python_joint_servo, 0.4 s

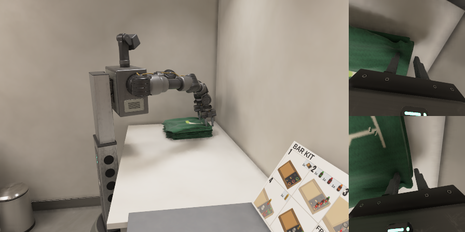R joints 89 -13 -128 40 -61 19 -104, 662 -32 883, 14 -4 -99, 96 -25 15, 38. L joints 88 0 -129 36 -55 25 33, 715 159 883, 15 -4 -99, 95 -26 15, 37. Torso joints 778. Base. Camera -323 -1536 1470, 40 87 -27, 91 -42 -2
right.servo_j([1.554, -0.231, -2.232, 0.696, -1.061, 0.335, -1.820])
right.gripper.move(0.038)
left.servo_j([1.540, 0.003, -2.244, 0.635, -0.955, 0.430, 0.569])
left.gripper.move(0.037)
torso.move(0.778)
base.move(0.000, 0.000, 0.000)

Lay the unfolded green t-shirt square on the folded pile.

right.servo_j([1.590, -0.205, -2.208, 0.770, -1.055, 0.253, -1.787])
right.gripper.move(0.054)
left.servo_j([1.567, 0.043, -2.192, 0.709, -0.934, 0.351, 0.586])
left.gripper.move(0.054)
